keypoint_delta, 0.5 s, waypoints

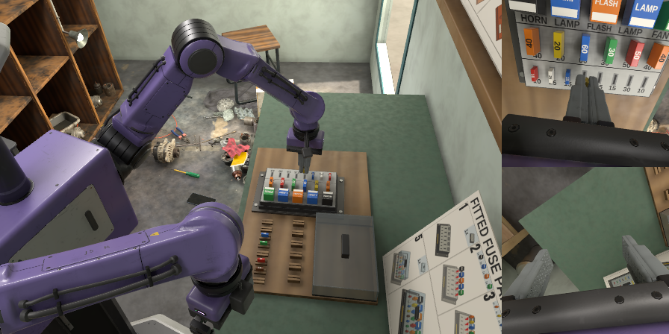R -79 612 299, 0 100 0, 48 0 88, 94. L 95 817 841, -1 100 -1, -97 -1 24, 4. Base. Camera 905, -5 69 72, 100 7 0

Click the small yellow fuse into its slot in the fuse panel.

R500500500 L501523502506501499498501504 B500500500
